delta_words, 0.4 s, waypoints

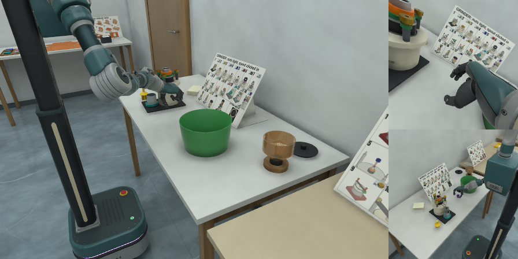R -127 490 1190, 7 96 28, 84 -21 50, 50, tips 15 14 124, 24 79 126, 6 79 125, -10 40 66, -21 39 60. Base. Camera 1333, -2 48 88, 100 4 0

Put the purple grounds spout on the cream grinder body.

R right 69 down 17 near 51 tipnear 16 ccw 21 tipleft 1 open 1t500501500i500500500m500500500r500500500l501499500 B500500500
